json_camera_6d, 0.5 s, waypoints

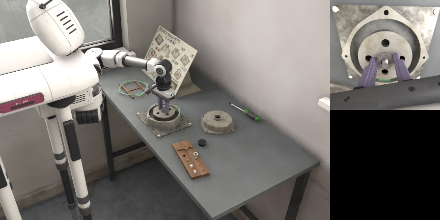R -6 -6 1745, 0 82 57, -70 -40 58, 33. Base. Camera 1065, 0 -82 -57
{"arm": {"position": [-0.006, -0.006, 1.745], "rotation": [-0.710, 0.406, -0.576, -0.704, -0.404, 0.584], "gripper": 0.033}, "base": [0.000, 0.000, 0.000]}

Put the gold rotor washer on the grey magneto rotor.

{"arm": {"position": [-0.006, -0.005, 1.746], "rotation": [-0.713, 0.404, -0.573, -0.701, -0.406, 0.586], "gripper": 0.048}, "base": [0.000, 0.000, 0.000]}
